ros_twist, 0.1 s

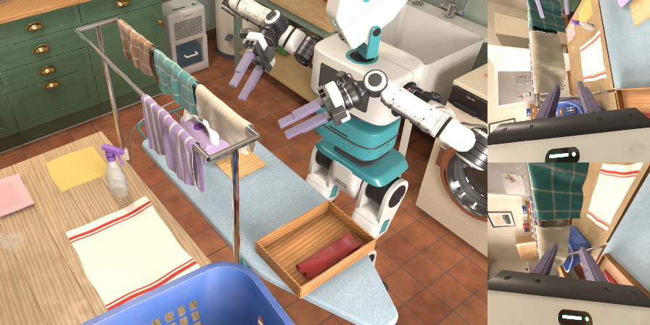R 473 -127 1293, 85 30 -43, -46 3 -89, 56. L 485 88 1280, 77 -46 -44, -49 2 -87, 45. Base. Camera 1276 843 2102, -49 -58 -66, -76 65 -1

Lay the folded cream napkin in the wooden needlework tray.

right_twist: {linear: {x: 0.022, y: 0.060, z: 0.043}, angular: {x: -0.03, y: 0.26, z: -0.21}}
right_gripper: {position: 0.064}
left_twist: {linear: {x: -0.054, y: 0.058, z: -0.042}, angular: {x: -0.25, y: 0.40, z: -0.30}}
left_gripper: {position: 0.050}
cmd_vel: {linear: {x: 0.000, y: 0.000}, angular: {z: 0.00}}
